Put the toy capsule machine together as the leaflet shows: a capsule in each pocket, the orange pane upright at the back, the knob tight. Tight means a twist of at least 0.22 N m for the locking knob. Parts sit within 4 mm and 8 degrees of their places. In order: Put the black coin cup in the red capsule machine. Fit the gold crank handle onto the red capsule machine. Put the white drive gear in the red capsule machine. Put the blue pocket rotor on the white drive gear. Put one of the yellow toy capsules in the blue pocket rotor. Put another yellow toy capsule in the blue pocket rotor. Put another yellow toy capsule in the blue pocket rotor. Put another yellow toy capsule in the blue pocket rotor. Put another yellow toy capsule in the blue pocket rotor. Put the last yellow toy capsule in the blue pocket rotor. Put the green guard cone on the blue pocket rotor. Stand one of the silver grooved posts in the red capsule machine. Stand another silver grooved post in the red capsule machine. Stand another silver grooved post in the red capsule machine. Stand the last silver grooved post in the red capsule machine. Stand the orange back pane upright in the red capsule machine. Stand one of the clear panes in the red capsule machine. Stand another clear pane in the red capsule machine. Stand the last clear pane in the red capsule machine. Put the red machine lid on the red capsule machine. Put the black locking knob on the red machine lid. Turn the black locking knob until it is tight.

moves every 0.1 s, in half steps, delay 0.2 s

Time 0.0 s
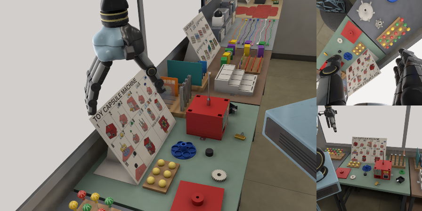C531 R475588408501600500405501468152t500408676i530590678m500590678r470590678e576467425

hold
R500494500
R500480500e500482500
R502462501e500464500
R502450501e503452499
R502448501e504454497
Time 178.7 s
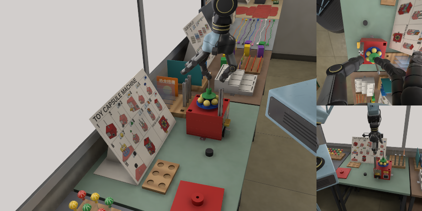C531 R546624501495600504408494538028t500473675i530620661m500524678r470623659e621467478

R429522586500498500500i500503497
R441522593i500503497
R460522604499498502500i500507494e486568554
R476524608e496568553
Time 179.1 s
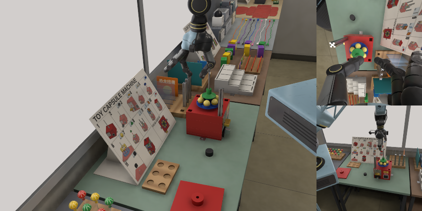C531 R528627517496600503407496537028t500473675i530618663m500524678r470623659e613480491

R491528610i500507494e500568548
R499534607502498501500e499566543
R502552595e494572543
R502570579503498499500e486574541
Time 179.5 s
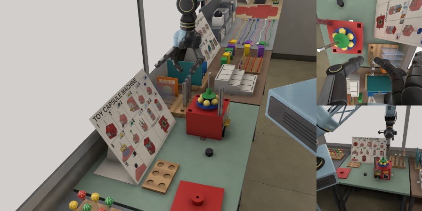C531 R522631538496600501407496537028t500473675i530624658m500524678r470623659e611494502

R499576550
R500566525502498501500
R501538507
R500514500502500501500
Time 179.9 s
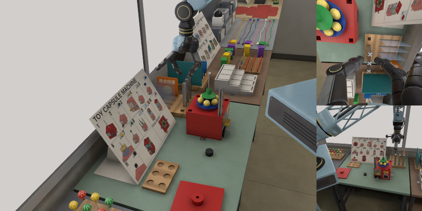C531 R522644554497600500407497535028t500473675i530625657m500524678r470623659e609509510

hold
hold
hold
R498522499
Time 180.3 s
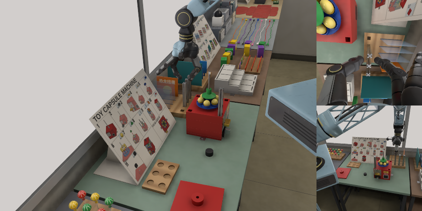C531 R522649555496600501406496535028t500473675i530625657m500524678r470623659e607513512

R496542500500502500500
R496548500
R496536503m500498500r500502498
R500522500t500504500m500495500
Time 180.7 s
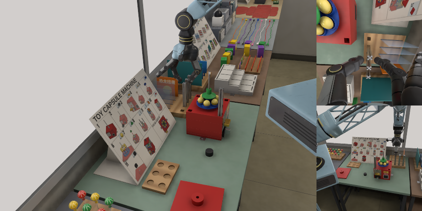C531 R521653555496600501407496536028t500473675i530625657m500524678r470623659e606515512

R500512500
R500504500m500495500
Rt500504500m500495500
Rt500504500m500495500
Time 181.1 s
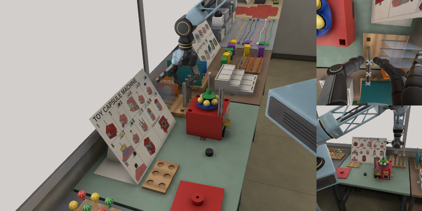C531 R521659555496600501407496536022t500475675i530625657m500521678r470622659e604518513

Rm500495500
Rt500504501m500495500
Rt500504499i500499500m500492497r500502498
Rt500513494i500496503m500478489r500499501
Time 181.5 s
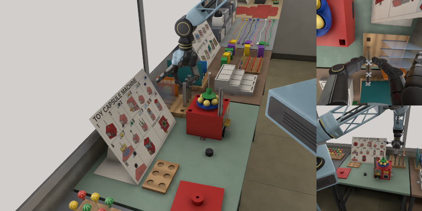C531 R521659555496600501407496536014t500479675i530625657m500516678r470622660e604518513

Rt500522489i500493506m500465480r500496504
Rt500524488i500492506m500464478r500492506
Rt500524489i500492506m500463479r500491507
Ri500492506r500492506
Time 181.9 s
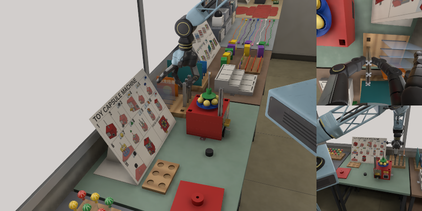C531 R521659555496600501407496536009t500481675i530620661m500513677r470619662e604518513

Ri500492505r500492505
Ri500492505r500495503
Ri500492505r500496503
R500496500i500492505r500494503
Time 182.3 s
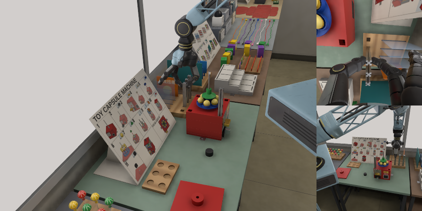C531 R521659555496600501407496536009t500481675i530610668m500513677r470608670e604518513

R500480500i500492505r500495503e508490498
R501458498i500492504m500464479r500501499e511478492
R501440498501500498500e511464485
R503428495502502497500e508454482
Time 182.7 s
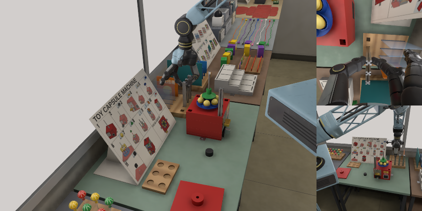C531 R521657555496600501407496536009t500481675i530601674m500513677r470599676e605518513

R511414488502502492500i500497501
R523404479503500490500
R539408463503500490500
R553422447502500488500
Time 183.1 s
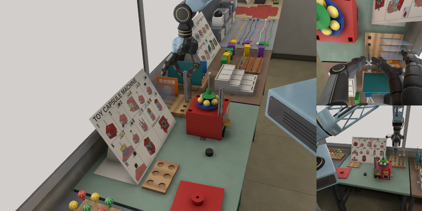C531 R523641554499600503407498537009t500481675i530596676m500513677r470603673e607508509

R568444437503502486500e526422450
R575462432502502488500
R581480426502502488500
R582490424502502488500
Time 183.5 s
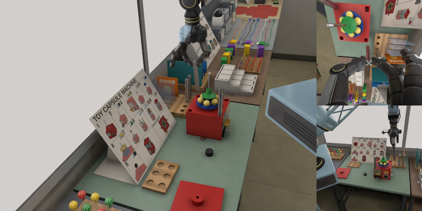C531 R534627543507600507407504537009t500481675i530595676m500513677r470603673e611490499

R583498423502502488500e515448453
R579506429502502488500e514458459
R560520447
R535532467501500494500
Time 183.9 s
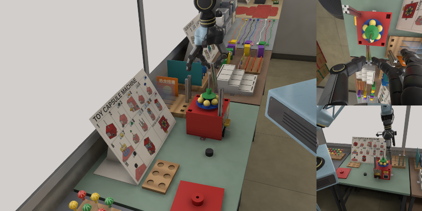C531 R551625528515598509408510539009t500481675i530595676m500513677r470603673e615477489

R515526486
R503510495499500497500
hold
R500500500
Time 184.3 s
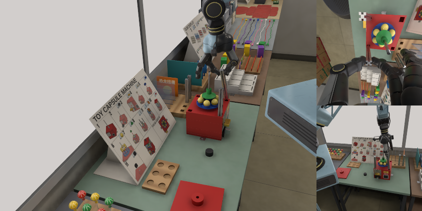C531 R558630522518598511409513539009t500481675i530595676m500513677r470603673e615474486

hold
hold
hold
hold
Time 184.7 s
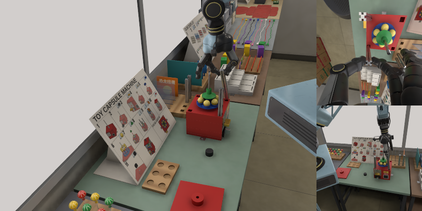C531 R558630522518598510409513539009t500481675i530595676m500513677r470603673e615475486

R499504502501500498500
R498508503503500499500
R498510503503498499500
R499510502
R500508500501500498500
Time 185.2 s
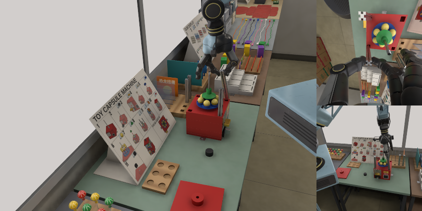C531 R558631522519598511409513539009t500481675i530595676m500513677r470603673e614475486

R500508500
R500500500500500500500
hold
hold
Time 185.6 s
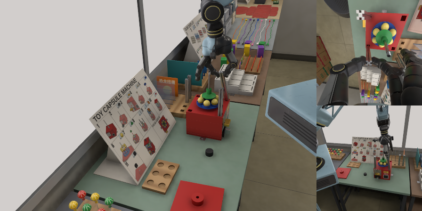C531 R557632523519597512409514539009t500481675i530595676m500513677r470603673e612476487

hold
hold
hold
R497498498
R493498496
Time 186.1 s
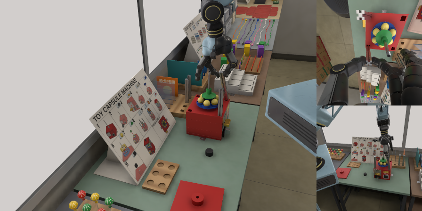C531 R558632523519597512409513539009t500481675i530595676m500513677r470603673e612476487

R489500496
R489502496
R498502499500500504500
R511500504496500511500
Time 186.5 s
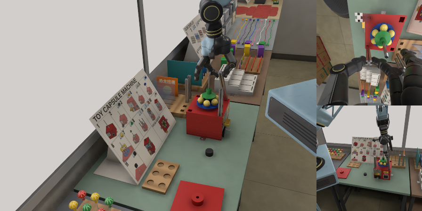C531 R556632522519597512409513539009t500481675i530595676m500513677r470603673e612476487

R526498510494500519500
R535498515492500523500
R541502516490500526500
R540504515490500526500
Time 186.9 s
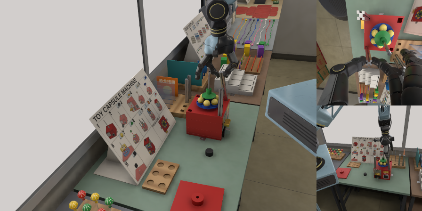C531 R559632523511599509408506538009t500481675i530595676m500513677r470603673e617476487

R528502511
hold
R497500498499500502500
hold
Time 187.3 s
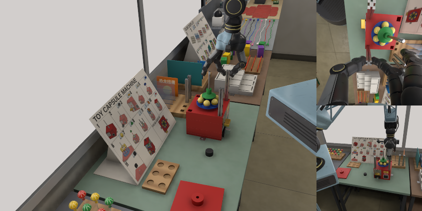C531 R565633526497600503408496538009t500481675i530595676m500513677r470603673e634477489

hold
hold
hold
hold
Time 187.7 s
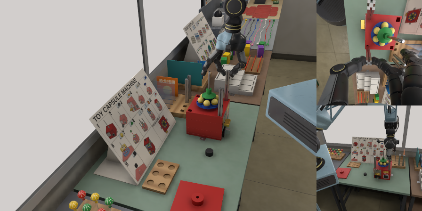C531 R565633525497600503408496538009t500481675i530595676m500513677r470603673e635477489

R500500500
hold
hold
R500498500
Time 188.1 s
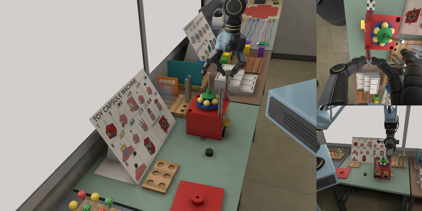C531 R565633525497600503408496538009t500481675i530595676m500513677r470603673e635477489

R500498500
R500506500
R502518501
R503524502
R503520502
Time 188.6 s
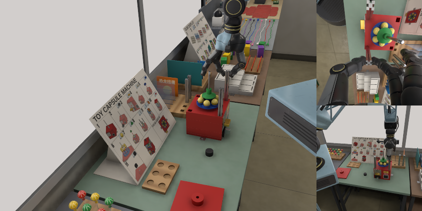C531 R564634525497600503408496538009t500481675i530595676m500513677r470603673e634477489

R502512501t500512495m500481492r500502499e503512511
Rt500501500m500499500r500501500e505508507
Rt500499500m500501500
hold
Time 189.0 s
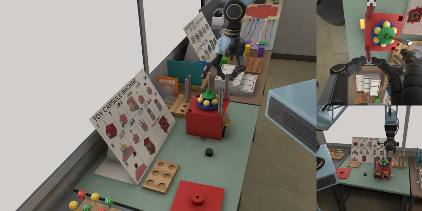C531 R565637526497600503408496538009t500481675i530595676m500514677r470603673e634480491

Rt500499499m500500499r500499501
Rt500499500i500502499m500500499r500500501
Rt500494500i500505497m500505500r500503498
Rt500491501i500517491m500509500r500510493
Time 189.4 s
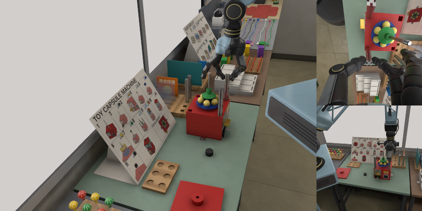C531 R565637526497600503408496538014t500479675i530595676m500516678r470604673e634480492

Ri500520488m500509501r500514490
Rt500496501i500517490m500505501r500520485
Rt500500501i500513491
Rt500502500i500510493
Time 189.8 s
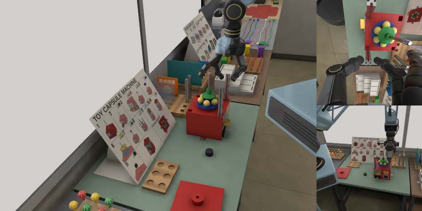C531 R565637526497600503408496538029t500472675i530611667m500524678r470608670e634480492

Rt500502500i500507494r500505496
Ri500504496r500503497
Rr500505496
hold
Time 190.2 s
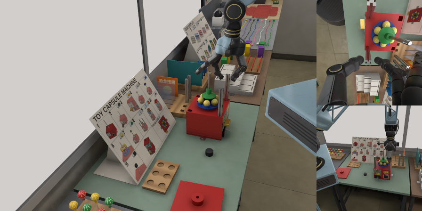C531 R565637526497600503408496538029t500473676i530623659m500525678r470618663e634480492

Ri500501499r500504497
R503500499r500505496
Rr500504497
hold
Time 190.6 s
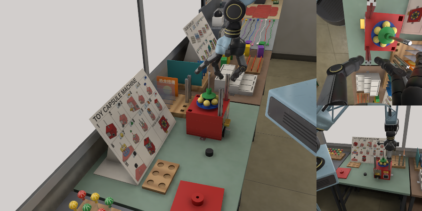C531 R565637526497600503408496538029t500473676i530624657m500525678r470621660e634480492

hold
R500470500
R498442503
R481432521498498499500
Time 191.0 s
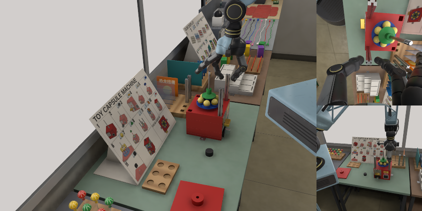C531 R565637526497600503408496538029t500473676i530624657m500525678r470624657e634480492

R459448541
R437486563497498501500
R427518573e465562558
R425542577500498500500
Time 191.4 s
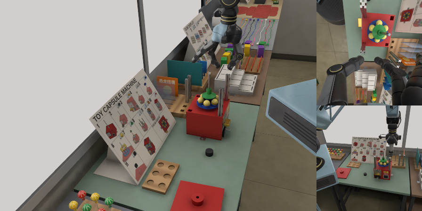C531 R560625531497600502407496537028t500473676i530624657m500525678r470625657e636477488

R425550577500498500500
R427556573
R427558573502498501500
R429560573e445590549
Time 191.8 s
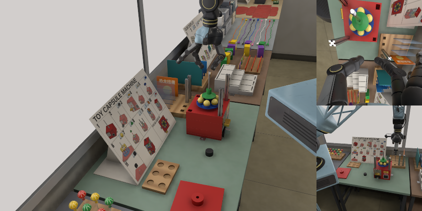C531 R544633547497600500407497536028t500473676i530624657m500525678r470625657e627491501

R431560569502498501500
R444552555
R458540543
R476522523
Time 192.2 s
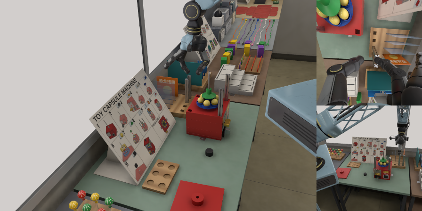C531 R530645561497600499406497535028t500473676i530624657m500525678r470625657e615509511

hold
hold
hold
hold
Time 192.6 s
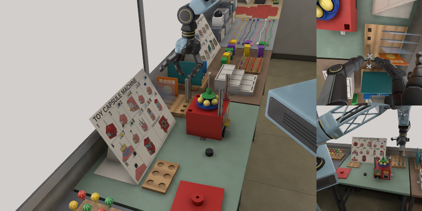C531 R526649565497600500406497535028t500473676i530624657m500525678r470625657e610517514

hold
R500520500
R497540501
R496548500500502500500
R497536501t500502500m500497500
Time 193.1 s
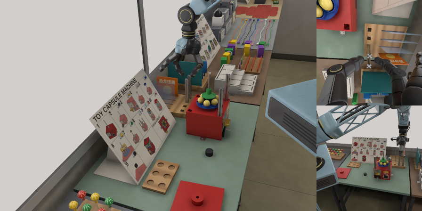C531 R526650565496600501406496535028t500473676i530624657m500525678r470625657e609517514

R498522499t500505500m500494500
R500512500
Rt500505500m500494500
Rt500505500m500494500
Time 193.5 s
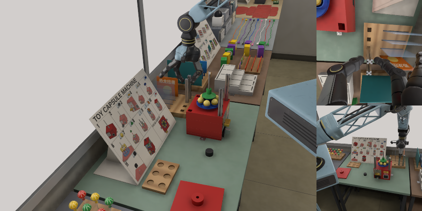C531 R525658565496600501407496536025t500474676i530624657m500523678r470625657e607522515

Rt500505500m500494500
Rt500505500m500494499
R500500500t500505498i500499501m500491496r500499501
Rt500514494i500496504m500476489r500494505
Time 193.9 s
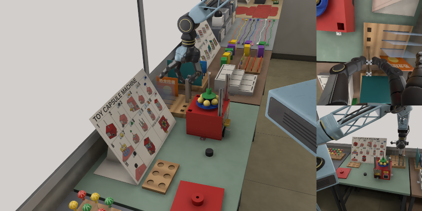C531 R525658565496600501407496536014t500480676i530624657m500516679r470625657e607522515

Rt500523488i500493505m500464479r500493506
Rt500525488i500492506m500462478r500492506
Rt500525488i500492506m500462478r500492506
Ri500492505r500492506
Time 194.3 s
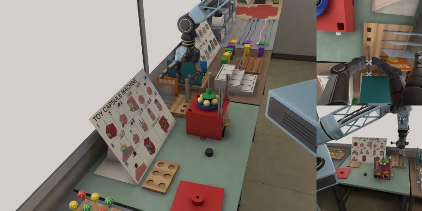C531 R525659565496600501407496536009t500482675i530621660m500514678r470620660e607522515

Ri500492505r500492505
Ri500492505r500492505
Ri500493504r500492505
R500496500i500494504r500492505
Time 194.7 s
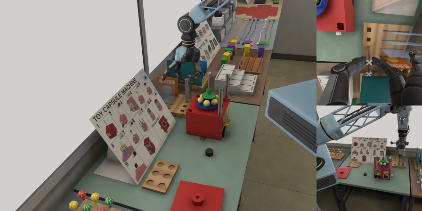C531 R525659565496600501407496536009t500482675i530611667m500514678r470611667e607522515

R500478500i500494504r500492505
R500458496i500495503r500492504e513476493
R498444483501500498500i500494503
R495442465502500497500i500493503r500496502
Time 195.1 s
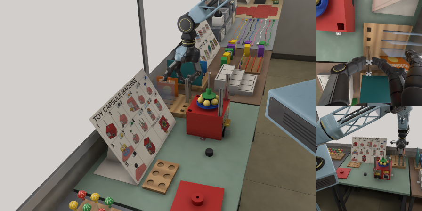C531 R525657565496600501407496536009t500482675i530604671m500514678r470602673e607521515

R489440439502500492500
R485440413503500490500
R483442399503500490500e474422453
R483444399503500490500e474428453
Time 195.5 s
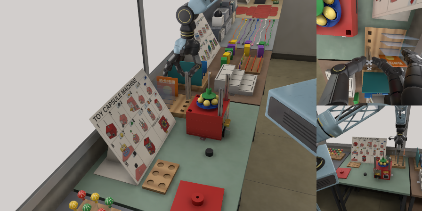C531 R524646558499600502407498536009t500482675i530596675m500514678r470596676e607510510

R483448399501502489500e470434451
R482448398502502488500e465436448
R482450393502502488500e466442446
R483454392502500488500e464446445
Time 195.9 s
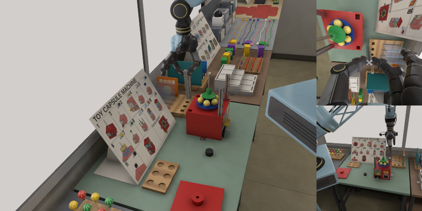C531 R521634538505600506407503537009t500482675i530595675m500514678r470596676e602494500

R481464391502502488500e458456449
R481478395502502488500
R486510423501502489500
R492534457500500491500
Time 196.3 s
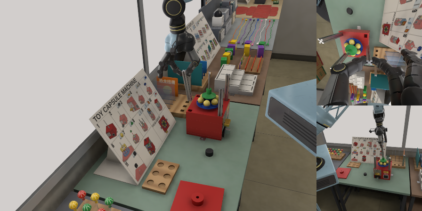C531 R518625516513599509408509538009t500482675i530595675m500514678r470596676e594483489

R499532486
hold
R501500498
hold
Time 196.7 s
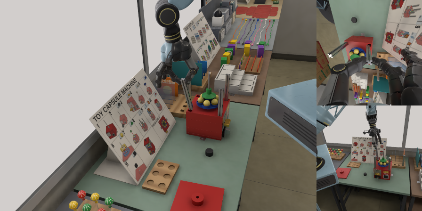C531 R517629506519598510409514539009t500482675i530595675m500514678r470596676e586483485

hold
hold
hold
hold
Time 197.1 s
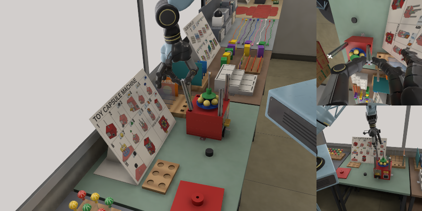C531 R517629505519598510409514538009t500482675i530595675m500514678r470596676e586483486

R497504501504500500500
R497508498506498501500
R497510496
R501508498
